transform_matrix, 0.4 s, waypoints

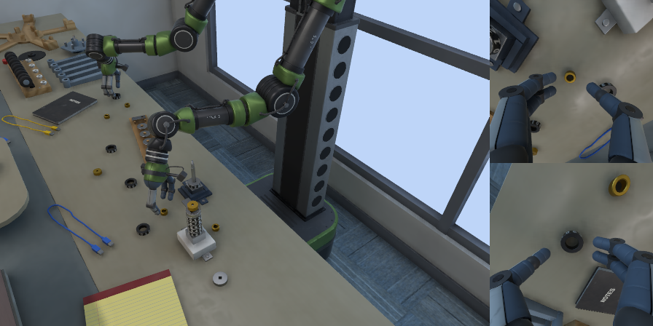R 473 -582 33, 0 0 -100, 67 74 0, 61, tips 0 -40 139, 12 39 139, -12 38 139. L 622 165 48, 0 0 -100, 79 61 0, 45, tips 0 32 145, 12 -31 147, -12 -30 146. Base. Camera 908 947 848, -46 -62 -63, -81 59 1
right matrix: -0.739 0.674 0.004 0.473 0.674 0.739 0.002 -0.582 -0.001 0.004 -1.000 0.033; gripper: 0.061; thumb: 0.000 -0.040 0.139; index: 0.012 0.039 0.139; middle: -0.012 0.038 0.139
left matrix: -0.612 0.791 -0.004 0.622 0.791 0.612 0.003 0.165 0.005 -0.002 -1.000 0.048; gripper: 0.045; thumb: 0.000 0.032 0.145; index: 0.012 -0.031 0.147; middle: -0.012 -0.030 0.146
base: 0.000 0.000 0.000

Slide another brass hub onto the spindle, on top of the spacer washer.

right matrix: -0.739 0.674 0.004 0.472 0.674 0.739 0.002 -0.580 -0.001 0.004 -1.000 0.011; gripper: 0.049; thumb: 0.000 -0.033 0.130; index: 0.012 0.031 0.131; middle: -0.012 0.031 0.131
left matrix: -0.612 0.791 -0.004 0.621 0.791 0.612 0.002 0.166 0.004 -0.002 -1.000 0.025; gripper: 0.033; thumb: 0.000 0.025 0.145; index: 0.012 -0.024 0.147; middle: -0.012 -0.024 0.146
